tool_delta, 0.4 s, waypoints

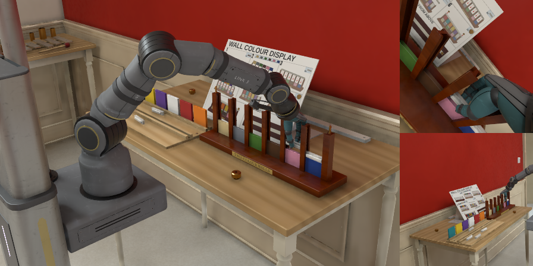R 239 586 1213, 0 100 -3, 74 2 67, 11, tips 13 28 105, 17 52 105, 4 51 105. Base. Camera 1461, -2 41 91, 100 5 0

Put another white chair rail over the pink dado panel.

R500500513500500500489t502522491i500487495m500491497 B500500500
